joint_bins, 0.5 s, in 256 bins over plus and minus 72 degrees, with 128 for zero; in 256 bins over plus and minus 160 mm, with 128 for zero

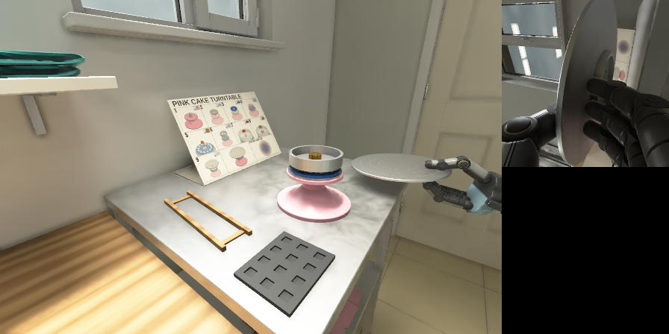R joints 79 87 9 111 80 97 -17, 460 -291 55, 89 31 32, 31 11 -95, 2, tips 0 -17 176, 30 9 177, 0 8 177, -30 8 177. Torso joints 635. Base. Camera 311 463 315, 73 -58 -35, -63 -77 -4

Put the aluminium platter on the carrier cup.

129 123 129 133 129 127 128 0 128 128 128 128 128 128 128 128 128 128 128 128 127 128 128 128
